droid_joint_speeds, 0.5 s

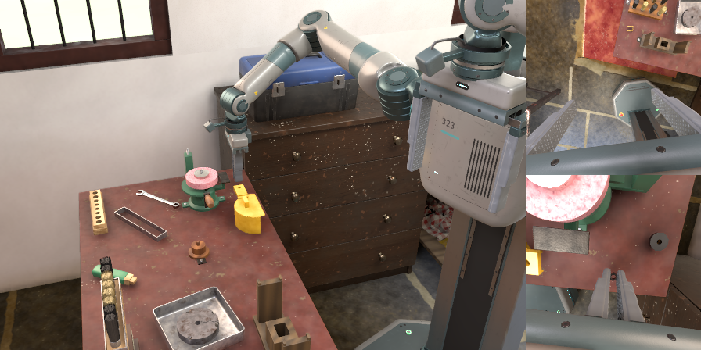R joints 66 108 -94 109 -92 61 -155, 272 -686 35, 0 0 -100, -40 -92 0, 11. L joints 149 33 -117 93 -42 99 -129, 501 201 546, 0 0 -100, 0 -100 0, 128. Torso joints 661. Base. Camera 1123 571 972, -51 -68 -52, -79 61 -1

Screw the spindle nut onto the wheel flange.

[0.16, -0.17, 0.46, -0.10, 0.12, 0.60, -0.11, 1.00, 0.00, 0.00, 0.00, 0.00, 0.00, 0.00, 0.00, 0.00, 0.001, 0.000, 0.000, 0.000]
